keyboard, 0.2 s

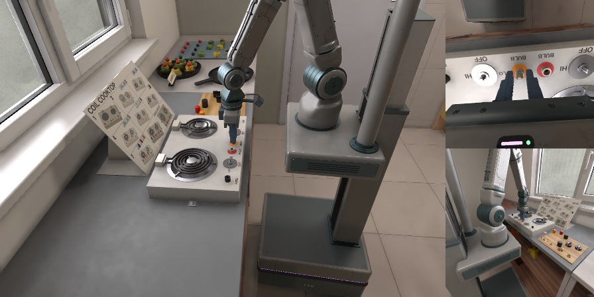R 11 587 838, 0 100 0, -12 0 -99, 21. Base. Camera 668, -3 60 80, 100 4 0

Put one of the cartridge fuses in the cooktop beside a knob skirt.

> d1 r20 w12
